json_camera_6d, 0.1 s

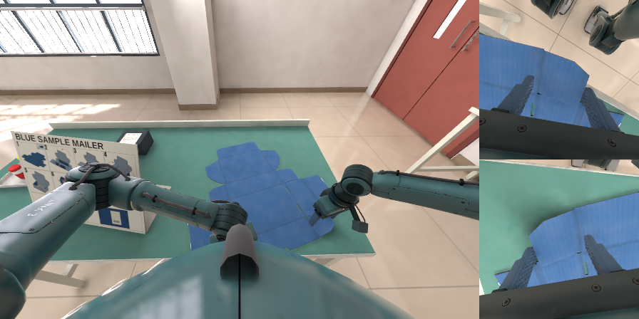R 277 197 550, -5 70 71, -94 20 -26, 72. L -9 268 482, 5 68 73, -95 26 -18, 72. Base. Head 0 46. Camera 565, 0 -70 -72
{"right": {"position": [0.277, 0.197, 0.550], "rotation": [0.324, 0.683, -0.655, -0.945, 0.198, -0.261], "gripper": 0.072}, "left": {"position": [-0.009, 0.268, 0.482], "rotation": [0.312, 0.686, -0.657, -0.949, 0.259, -0.181], "gripper": 0.072}, "base": [0.000, 0.000, 0.000], "head": [0.000, 0.801]}

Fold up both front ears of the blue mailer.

{"right": {"position": [0.272, 0.191, 0.540], "rotation": [0.326, 0.681, -0.655, -0.943, 0.183, -0.278], "gripper": 0.070}, "left": {"position": [-0.006, 0.258, 0.475], "rotation": [0.312, 0.686, -0.657, -0.948, 0.273, -0.165], "gripper": 0.070}, "base": [0.000, 0.000, 0.000], "head": [0.000, 0.800]}
